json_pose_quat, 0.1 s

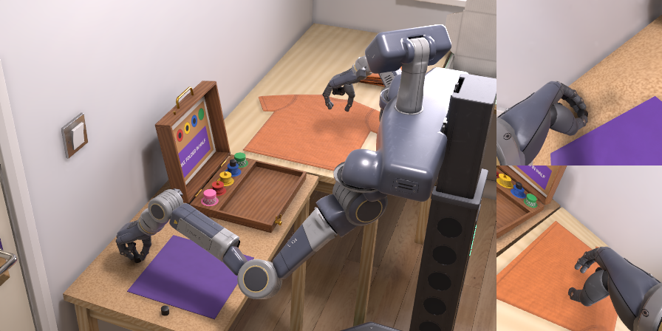R 337 -487 913, 0 0 -100, 100 0 0, 40, tips 15 19 124, 24 74 125, 6 75 125, -10 40 66, -22 39 60. L 652 298 781, -1 0 -100, -100 0 1, 11, tips 16 -33 124, 24 -58 125, 6 -60 125, -10 -40 61, -21 -40 55. Base. Camera -210 1527 2030, 33 -77 -55, -92 -40 0
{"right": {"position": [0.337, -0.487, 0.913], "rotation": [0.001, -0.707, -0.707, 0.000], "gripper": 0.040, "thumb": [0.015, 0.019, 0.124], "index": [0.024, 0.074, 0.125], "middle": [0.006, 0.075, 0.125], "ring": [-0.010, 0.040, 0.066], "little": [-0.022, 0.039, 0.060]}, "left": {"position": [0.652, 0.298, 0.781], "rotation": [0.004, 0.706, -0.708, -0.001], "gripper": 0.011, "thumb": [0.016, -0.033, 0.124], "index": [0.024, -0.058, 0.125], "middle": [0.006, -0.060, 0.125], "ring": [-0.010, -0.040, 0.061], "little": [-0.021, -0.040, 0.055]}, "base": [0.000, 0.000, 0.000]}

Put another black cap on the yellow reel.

{"right": {"ring": [-0.010, 0.040, 0.065], "little": [-0.021, 0.038, 0.060]}, "left": {"position": [0.652, 0.297, 0.805], "gripper": 0.000, "thumb": [0.017, -0.050, 0.118], "index": [0.022, -0.050, 0.122], "middle": [0.006, -0.050, 0.121], "ring": [-0.010, -0.040, 0.059], "little": [-0.021, -0.040, 0.054]}}
